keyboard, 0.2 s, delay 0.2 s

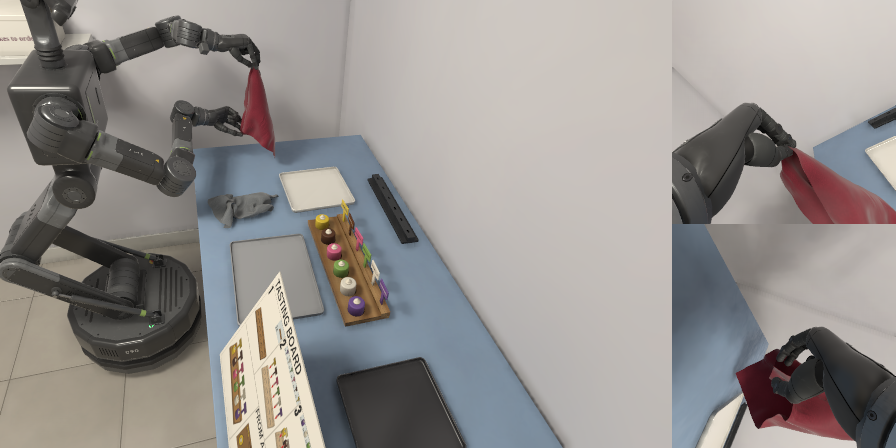R -299 830 1457, 89 43 -14, 15 0 99, 25, tips 15 28 123, 23 67 125, 6 69 124, -10 40 65, -21 39 59. L -231 567 1437, 53 83 19, -78 56 -29, 0, tips 13 -41 125, 24 -47 125, 6 -51 126, -11 -43 56, -22 -42 51. Base. Camera 1770, 5 66 75, 100 -7 0

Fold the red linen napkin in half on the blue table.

R> z4 thumb 0 2 0 index 0 -2 0 middle 0 -2 -1
